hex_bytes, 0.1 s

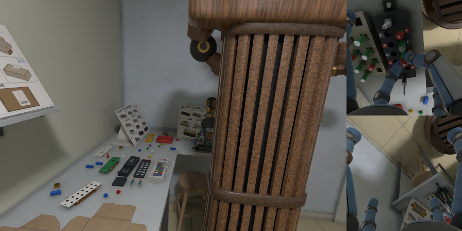R 751 266 1224, 0 100 0, -100 0 9, 195, tips 0 -110 179, 109 0 179, 0 109 179, -109 0 179. L 279 477 1291, 0 100 0, 47 0 -88, 8, tips 0 13 178, 117 0 177, 0 -15 178, -121 0 175. Base. Camera 553, 1 23 97, 100 -4 0

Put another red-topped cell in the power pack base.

8008008008008008000008008008008008008008008008008008008008037FE824800800800FFF800800800800800800800800800800800800800800800
